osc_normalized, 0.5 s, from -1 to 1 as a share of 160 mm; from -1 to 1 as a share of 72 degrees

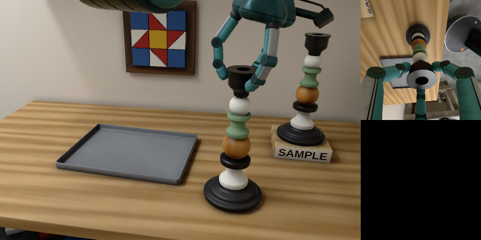R 667 -137 1098, -7 20 -98, -90 41 15, 46, tips 0 -31 152, 28 16 152, -27 15 153. Base. Camera 129 -210 1249, 87 30 -40, 33 -94 1

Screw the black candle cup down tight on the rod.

[-0.008, -0.001, 0.000, -0.006, 0.004, -0.525, 0.61, 0.000, 0.033, -0.010, -0.040, -0.027, -0.016, 0.035, -0.027, -0.021, 0.000, 0.000, 0.000]
